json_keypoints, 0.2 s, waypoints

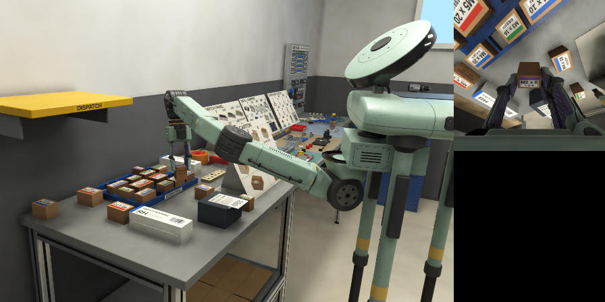R 784 -124 144, -13 17 -98, -80 -60 0, 41. Base. Camera 381 1099 553, 18 -95 -26, -98 -19 4
{"arm": {"points": [799.4, -144.6, 261.6, 808.8, -106.1, 144.3, 759.7, -142.5, 144.3]}, "base": [0.0, 0.0, 0.000]}

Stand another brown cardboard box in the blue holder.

{"arm": {"points": [808.3, -144.9, 261.6, 820.1, -110.5, 144.3, 773.3, -134.3, 144.3]}, "base": [0.0, 0.1, 0.000]}
